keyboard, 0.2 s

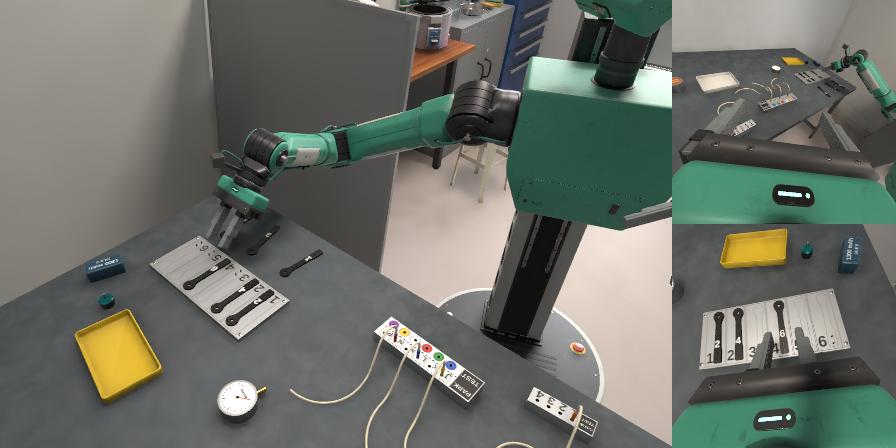R -241 645 765, -47 71 -52, -74 0 67, 32. L 465 459 526, -95 29 -8, -10 -5 99, 110. Base. Camera 721, 0 62 78, 100 0 0

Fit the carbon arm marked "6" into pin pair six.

R> d2 f6 s2
